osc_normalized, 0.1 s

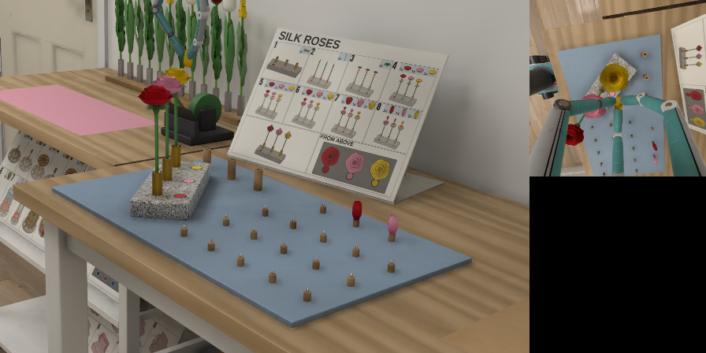R 591 -12 262, 0 0 -100, 77 -63 0, 8, tips 0 -9 198, 10 6 199, -10 6 199. Base. Camera -320 -1257 515, 64 71 -30, 76 -65 5

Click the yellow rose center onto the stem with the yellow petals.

[0.000, 0.000, 0.000, 0.000, 0.000, 0.000, 0.84, 0.000, 0.000, 0.000, 0.000, 0.000, 0.000, 0.000, 0.000, 0.000, 0.000, 0.000, 0.000]
